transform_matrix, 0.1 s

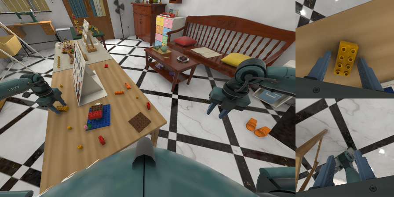R 358 -307 145, -1 0 -100, -45 -89 0, 39. L 510 533 21, 0 1 -100, 100 -2 0, 54. Base. Head -1 46. Camera 110 -2 506, 69 -2 -72, -3 -100 0
right matrix: 0.894 -0.448 -0.005 0.358 -0.448 -0.894 -0.002 -0.307 -0.004 0.004 -1.000 0.145; gripper: 0.039
left matrix: 0.024 1.000 0.004 0.510 1.000 -0.024 0.006 0.533 0.006 0.004 -1.000 0.021; gripper: 0.054
base: 0.000 0.000 0.000
head: -0.026 0.804

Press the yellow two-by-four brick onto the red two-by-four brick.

left matrix: 0.024 1.000 0.005 0.510 1.000 -0.024 0.006 0.533 0.007 0.005 -1.000 0.019
